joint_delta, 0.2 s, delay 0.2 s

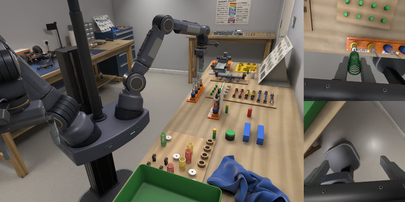R joints -26 -12 -34 100 -26 87 16, 310 -378 255, 0 1 -100, -39 -92 -1, 110. L joints 62 19 -18 66 1 76 -60, 175 697 165, 0 0 -100, 30 -95 0, 24. Torso joints 505. Base. Camera 854 -449 589, -64 62 -45, 72 69 -7

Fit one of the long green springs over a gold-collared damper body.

L506522501540508437496495 B500500500
